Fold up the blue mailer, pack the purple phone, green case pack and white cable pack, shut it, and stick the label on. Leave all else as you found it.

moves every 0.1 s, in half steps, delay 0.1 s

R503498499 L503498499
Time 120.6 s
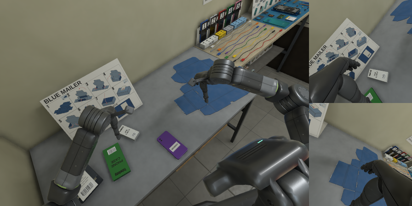C549 R533656387500600500473500596096t515488623i521606624m504606625r487607622l472604602e611641352 L439650346500600500527500404096t515512623i521394624m504394625r487393622l472396602e409642265

E508499
E530496
E562491
E596487
E624483
E644480
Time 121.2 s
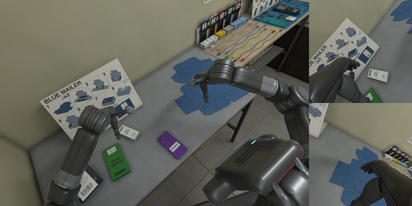C549 R533656387500600500473500596096t515488623i521606624m504606625r487607622l472604602e611641352 L439650346500600500527500404096t515512623i521394624m504394625r487393622l472396602e409642265

E652479
E648479
E631482
E604486
L502496498 E569491
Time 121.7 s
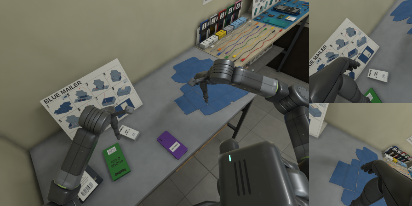C549 R533656387500600500473500596096t515488623i521606624m504606625r487607622l472604602e611641352 L439650346500600500527500404096t515512623i521394624m504394625r487393622l472396602e409642265

R502498498
hold
hold
hold
hold
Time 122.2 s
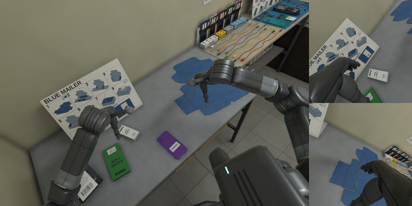C549 R533656387500600500473500596096t515488623i521606624m504606625r487607622l472604602e611641352 L439650346500600500527500404096t515512623i521394624m504394625r487393622l472396602e409642265

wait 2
E495500
E481500
E461500
E437500
E413500
E390500
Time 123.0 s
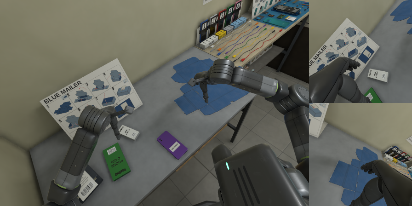C549 R533656387500600500473500596096t515488623i521606624m504606625r487607622l472604602e611641352 L439650346500600500527500404096t515512623i521394624m504394625r487393622l472396602e409642265

E370500
E352500
E337500
E326500
E318500
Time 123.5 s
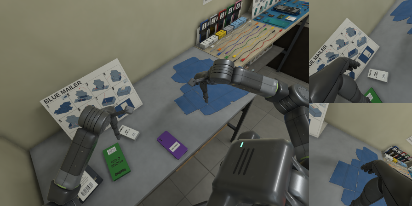C549 R533656387500600500473500596096t515488623i521606624m504606625r487607622l472604602e611641352 L439650346500600500527500404096t515512623i521394624m504394625r487393622l472396602e409642265

E313500
E313500
E317500
E324500
E336500
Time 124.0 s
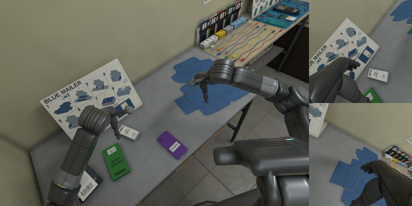C549 R533656387500600500473500596096t515488623i521606624m504606625r487607622l472604602e611641352 L439650346500600500527500404096t515512623i521394624m504394625r487393622l472396602e409642265

E352500
E370500
E390500
E412500
E437500
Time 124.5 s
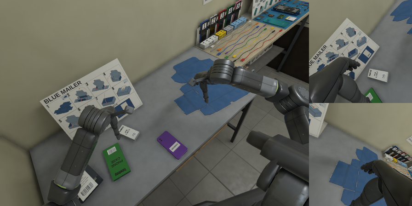C549 R533656387500600500473500596096t515488623i521606624m504606625r487607622l472604602e611641352 L439650346500600500527500404096t515512623i521394624m504394625r487393622l472396602e409642265

E462500
hold
hold
hold
hold
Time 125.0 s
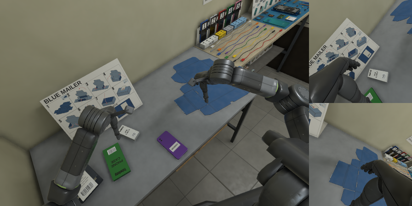C549 R533656387500600500473500596096t515488623i521606624m504606625r487607622l472604602e611641352 L439650346500600500527500404096t515512623i521394624m504394625r487393622l472396602e409642265

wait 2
E501500
E513502
E537506
E568512
E600518
E628523
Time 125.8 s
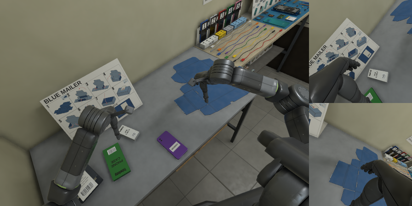C549 R533656387500600500473500596096t515488623i521606624m504606625r487607622l472604602e611641352 L439650346500600500527500404096t515512623i521394624m504394625r487393622l472396602e409642265

E648526
E658528
E658528
E648527
E629523
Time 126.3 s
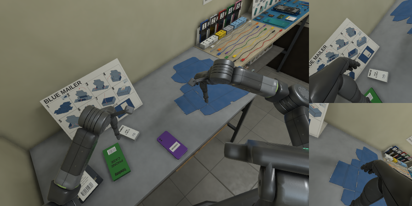C549 R533656387500600500473500596096t515488623i521606624m504606625r487607622l472604602e611641352 L439650346500600500527500404096t515512623i521394624m504394625r487393622l472396602e409642265

E600518
E566512
hold
hold
hold
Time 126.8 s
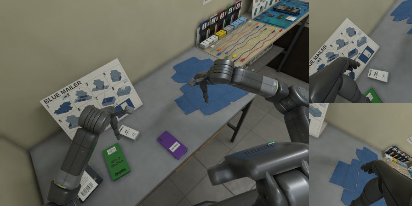C549 R533656387500600500473500596096t515488623i521606624m504606625r487607622l472604602e611641352 L439650346500600500527500404096t515512623i521394624m504394625r487393622l472396602e409642265

hold
hold
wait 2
R502492499 L502492499
R503482497e506474493 L503482497e505496505
R504466495502500501500e508452488 L504466495502500501500e509486505
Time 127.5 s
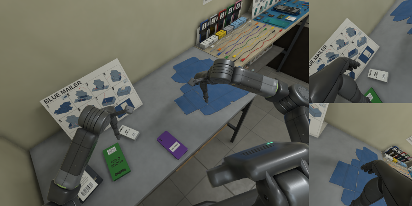C549 R533655387500600500473500596096t515488623i521606624m504606625r487607622l472604602e611641352 L439649346500600500527500404096t515512623i521394624m504394625r487393622l472396602e409642265

R504452495e509436482 L504454495e512472501
R504446495e505432481 L504446495e512464501
R502440499e504428480 L503440497e515460506
R502442501e501432482 L502442501e515458506
R501448498e501438484 L502448501e512458501
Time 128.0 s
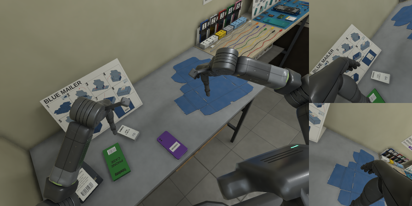C549 R533642387500600501473499596096t515488623i521606624m504606625r487607622l472604602e612626348 L439636345500600501527501404096t515512623i521394624m504394625r487393622l472396602e412635266

R502454499e502446484 L502452501e511458499
R502454499e502446486 L502452499e509460496
R502454499e500448485 L502456499e509460496
R502456499e500448485 L502456499e509460496
R500452500e500444485 L502452499e511458499
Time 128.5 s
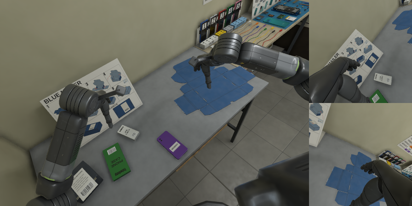C549 R533631387500600501473500596096t515488623i521606624m504606625r487607622l472604602e612611344 L439625345500600500527500404096t515512623i521394624m504394625r487393622l472396602e414624266

R502452501e499442487 L502450499e511456499
R502452499e501442488 L502450501e510456501
R502456499e501446490 L502454501e508458500
R502458499e498452491 L502458501e508464502
R502462501e498458493 L502462499e508468502
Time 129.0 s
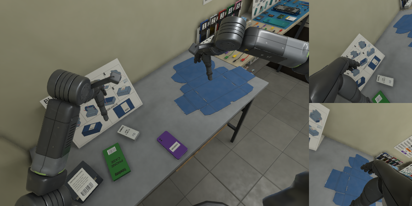C549 R533620387500600500473500596096t515488623i521606624m504606625r487607622l472604602e612597341 L439614345500600500527500404096t515512623i521394624m504394625r487393622l472396602e417614266

R502462501e498456493 L502460499e508468502
R502462499e500454494 L502460499e510468503
R502464499e500454494 L502462501e508468502
R502470499e500458494 L502470501e508472502
R502482499e501470496 L502482499e507486504
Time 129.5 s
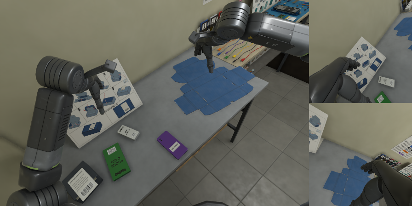C549 R533611387500600501473500596096t515488623i521606624m504606625r487607622l472604602e612586339 L439605346500600500527500404096t515512623i521394624m504394625r487393622l472396602e419606266

R502492499 L502492499e507496506
Le505502505
hold
L501496496500500500500
hold
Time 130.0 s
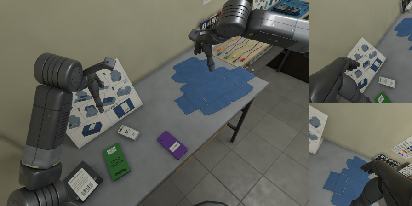C549 R533610387500600500473500596096t515488623i521606624m504606625r487607622l472604602e613582338 L439604346500600500527500404096t515512623i521394624m504394625r487393622l472396602e420605266

hold
L502496499 B500496502
B501489505
B503481509
R510498501498500501500 L510494501499500502500 B505472513
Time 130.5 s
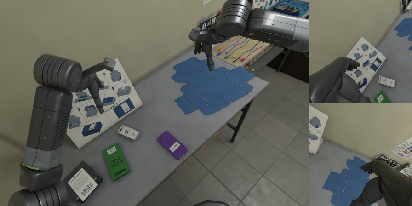C549 R533610388501600501472499596096t515488623i521606624m504606625r487607622l472604602e614582339 L439604345501600500528500404096t515512623i521394624m504394625r487393622l472396602e421605266

B506464517
B506457520
B507450523
L501496496 B509444527
B510440529
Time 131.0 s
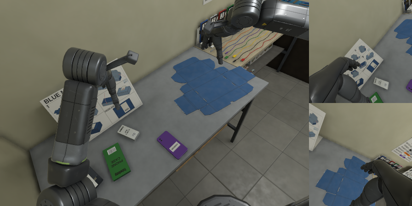C549 R544610396500600500465500594096t515488623i521606624m504606625r487607622l472604602e626582352 L453604347500600500535500406096t515512623i521394624m504394625r487393622l472396602e438604267

B511436530
B511433531
B511430533
B512428534
B512429534
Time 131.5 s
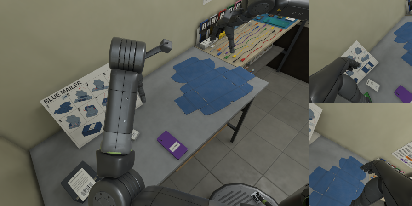C549 R557610411500600500455500589096t515488623i521606624m504606625r487607622l472604602e643582376 L472604352500600500546500411096t515512623i521394624m504394625r487393622l472396602e466604270

B511432532
B510434531
B510436530
B510441529
B509446526
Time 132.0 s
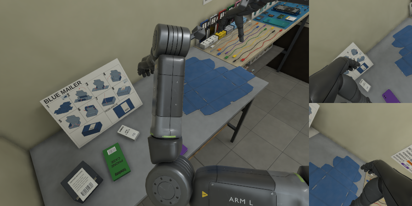C549 R569610427500600500445500583096t515488623i521606624m504606625r487607622l472604602e659582403 L492604359500600500556500417096t515512623i521394624m504394625r487393622l472396602e496604277

B508452523
B506459519
B505467515
B504475512
B503483508
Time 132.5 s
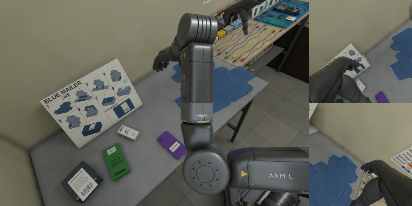C549 R576610439500600499439500579096t515488623i521606624m504606625r487607622l472604602e667582422 L504604365500600500561500421096t515512623i521394624m504394625r487393622l472396602e515604283

B501492504
hold
hold
hold
hold
